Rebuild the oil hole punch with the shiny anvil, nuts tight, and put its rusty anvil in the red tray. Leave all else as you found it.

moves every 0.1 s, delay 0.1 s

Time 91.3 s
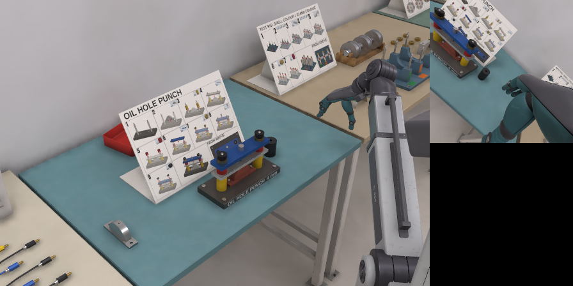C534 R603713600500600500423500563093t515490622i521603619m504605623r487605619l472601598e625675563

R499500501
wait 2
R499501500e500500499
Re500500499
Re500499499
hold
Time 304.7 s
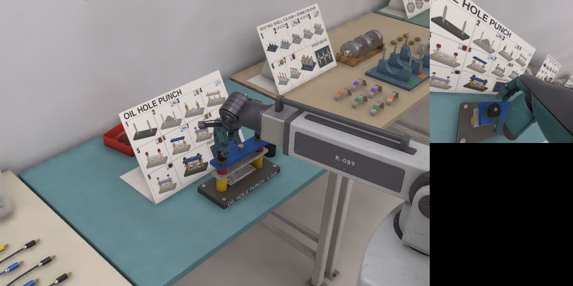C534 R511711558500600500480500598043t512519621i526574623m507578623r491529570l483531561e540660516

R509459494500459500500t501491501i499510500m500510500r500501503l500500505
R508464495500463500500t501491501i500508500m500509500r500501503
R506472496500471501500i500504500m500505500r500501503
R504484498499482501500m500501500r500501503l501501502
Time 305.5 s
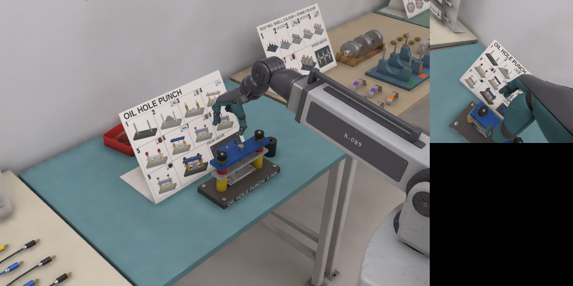C534 R516690555500600500422500563071t515504622i524590623m506591623r491532578l482531569e557644522

Rl500501501
hold
hold
hold
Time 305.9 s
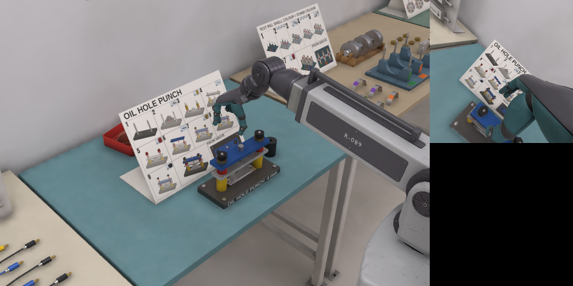C534 R516690555500600500422500563071t515504622i524590623m506591623r491532578l482532570e557644522

hold
hold
hold
hold
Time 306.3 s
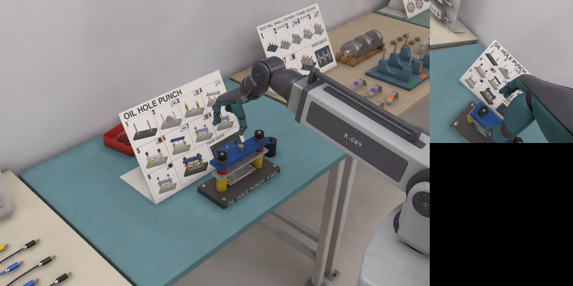C534 R516690555500600500422500563071t515504622i524590623m506591623r491532578l482532570e557644522

done
